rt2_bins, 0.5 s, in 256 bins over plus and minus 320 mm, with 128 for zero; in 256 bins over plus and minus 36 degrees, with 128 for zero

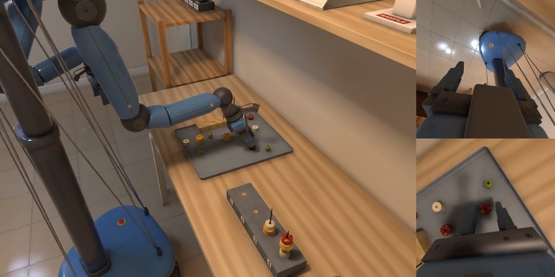R 550 -360 53, 40 -30 -87, -61 -79 0, 44. L 180 222 132, 0 0 -100, 0 -100 0, 94. Base. Camera -166 -1077 816, 46 65 -60, 80 -60 -4

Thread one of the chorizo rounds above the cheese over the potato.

0 131 127 118 128 128 128 180 128 128 128 128 128 128 0 128 128 128
